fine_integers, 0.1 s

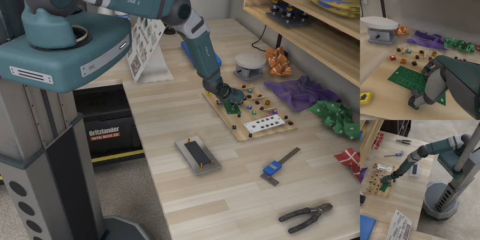R 349 605 9, -24 42 -88, 88 48 -1, 34, tips 17 12 110, 16 80 110, 6 44 75. Base. Camera 567 -543 761, -29 75 -59, 93 37 2
34898,60477,901,-13708,-23074,-3452,3417,1694,1245,11031,1552,7972,11009,609,4352,7474,0,0,0

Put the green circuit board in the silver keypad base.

35106,60301,582,-13698,-23095,-3488,1765,1594,1745,10631,1652,7472,10709,610,4274,7423,35,0,-5
